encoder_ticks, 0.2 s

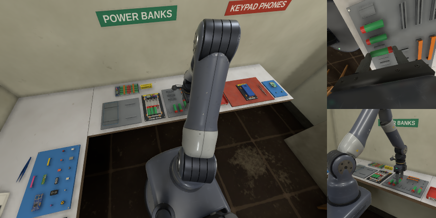R joints 23 43 98 0 37 -106, 447 -165 847, 2 -1 -100, 99 -11 2, 64. Torso joints 512. Base. Camera 9 131 1525, 53 -17 -83, -31 -95 0
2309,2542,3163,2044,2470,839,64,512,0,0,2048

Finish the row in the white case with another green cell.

2225,2528,3195,2049,2441,919,56,512,0,0,2048
